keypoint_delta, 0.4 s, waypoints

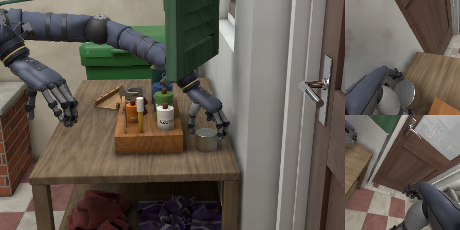R -268 361 975, 0 100 0, 96 0 -28, 87, tips 16 -4 125, 21 97 125, 4 98 125, -12 98 121, -28 98 106. L 92 543 1306, 0 100 0, -88 0 47, 76, tips 15 -1 125, 24 -92 126, 7 -91 125, -10 -40 66, -21 -39 59. Base. Camera 1321, -1 35 94, 100 1 0

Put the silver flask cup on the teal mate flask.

R500500499496500503504501501t500500500m500501500r500500500l500501500 L500507500511500494490500506t500494500i500506500m500508500r500500500l500500500 B501500500
